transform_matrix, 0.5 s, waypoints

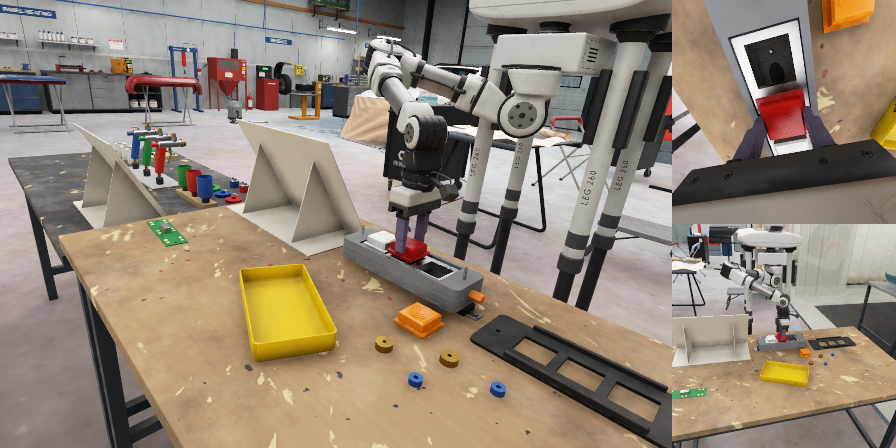R 604 -2 88, 0 0 -100, 100 3 0, 51. Base. Camera 1220 461 407, -62 -70 -36, -76 65 6
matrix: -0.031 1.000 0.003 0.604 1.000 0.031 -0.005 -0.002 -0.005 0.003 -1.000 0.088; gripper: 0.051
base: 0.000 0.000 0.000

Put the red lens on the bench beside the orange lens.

matrix: -0.032 0.999 0.007 0.661 0.999 0.032 -0.002 0.016 -0.003 0.006 -1.000 0.135; gripper: 0.045
